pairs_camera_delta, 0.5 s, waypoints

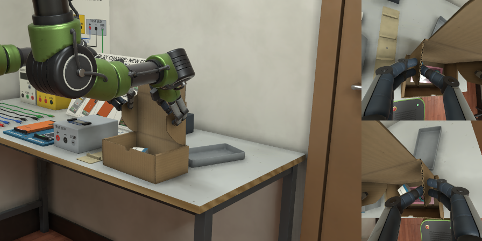R -24 -13 1399, 16 66 73, 69 45 -56, 0, tips 0 2 140, 12 18 145, -12 19 144. L -156 -46 1513, 52 75 42, 72 -12 -68, 0, tips 0 -1 141, 12 -16 145, -12 -18 144. Base. Camera 494, 3 -97 -24

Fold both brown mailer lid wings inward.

R: position x=-19 y=+29 z=-10 rotation rx=+3.8 ry=+4.1 rz=-4.6 grip=+1 thumb thumb_x=+0 thumb_y=+16 thumb_z=-11 index index_x=+0 index_y=-21 index_z=-8 middle middle_x=+0 middle_y=-14 middle_z=-5 | L: position x=-18 y=+31 z=-13 rotation rx=+5.9 ry=-1.8 rz=-3.9 thumb thumb_x=+0 thumb_y=-18 thumb_z=-12 index index_x=+0 index_y=+20 index_z=-9 middle middle_x=+0 middle_y=+15 middle_z=-5 | base forward=+0 left=+0 turn_left=+0.0
